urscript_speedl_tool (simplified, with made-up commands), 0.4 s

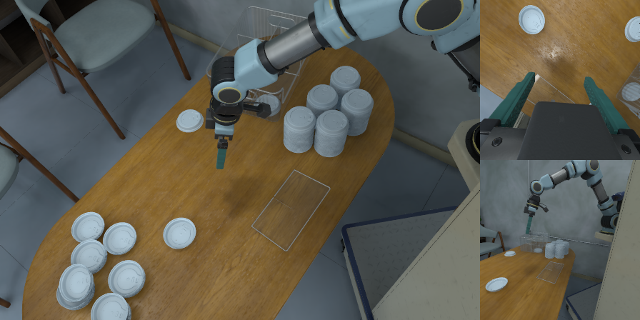R -116 808 547, -19 98 3, 3 -3 100, 80. Camera 1096, -7 84 53, 100 9 0

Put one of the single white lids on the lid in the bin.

speedl(in_tool([0.064, 0.174, 0.153, -0.03, 0.17, 0.15]), a=5)
rq_move(0)
